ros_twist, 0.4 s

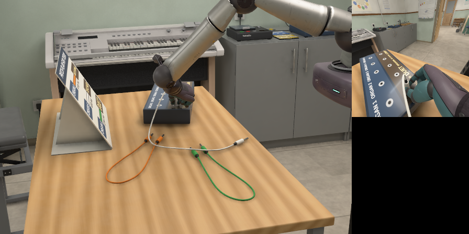R 535 -354 74, 18 -62 -77, -95 -30 2, 0, tips 19 38 123, 15 61 125, 7 45 62, -10 43 56, -22 42 51. Base. Camera 873 1288 615, -19 -92 -34, -98 21 -3

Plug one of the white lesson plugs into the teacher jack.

twist: {linear: {x: 0.001, y: 0.001, z: 0.013}, angular: {x: 0.00, y: 0.00, z: 0.00}}
gripper: {position: 0.015}
thumb: {thumb_x: -0.007, thumb_y: -0.032, thumb_z: 0.003}
index: {index_x: -0.003, index_y: 0.029, index_z: 0.000}
middle: {middle_x: 0.000, middle_y: -0.006, middle_z: 0.009}
ring: {ring_x: 0.001, ring_y: -0.006, ring_z: 0.007}
little: {little_x: -0.001, little_y: 0.001, little_z: 0.008}
cmd_vel: {linear: {x: 0.000, y: 0.000}, angular: {z: 0.000}}
